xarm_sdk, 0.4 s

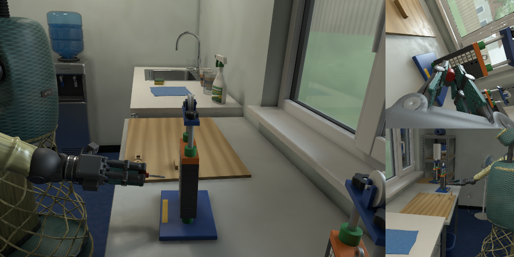R 770 -362 112, 90 42 -16, 39 -56 73, 18. Base. Camera 1065 -972 494, -23 91 -35, 97 26 4
arm.set_servo_cartesian([770.4, -361.7, 112.5, 102.2, -41.2, 106.8])
arm.set_gripper_position(136)
base.move(0.0, 0.0, 0.0)

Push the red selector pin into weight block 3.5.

arm.set_servo_cartesian([791.3, -377.3, 102.0, 90.4, -44.7, 109.3])
arm.set_gripper_position(65)
